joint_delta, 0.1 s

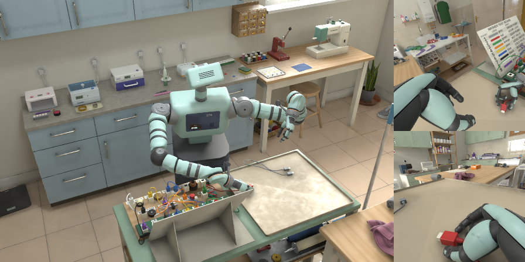R joints 87 27 -79 79 110 -27 41, 508 166 16, -44 61 -66, 81 59 1, 16, tips 13 20 104, 13 59 106, 5 37 62. L joints 27 76 31 118 132 -109 82, 430 333 243, 0 -51 -86, -100 0 0, 16, tips 13 -19 105, 12 -59 105, 5 -36 62. Torso joints 184. Base. Camera 1916 -290 1320, -83 12 -55, 16 99 -2

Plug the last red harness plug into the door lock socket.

R500500500500500500500499t500501501i500498500m500500500 L500500500500500500500501t500500500i500500500m500500500 B500500500
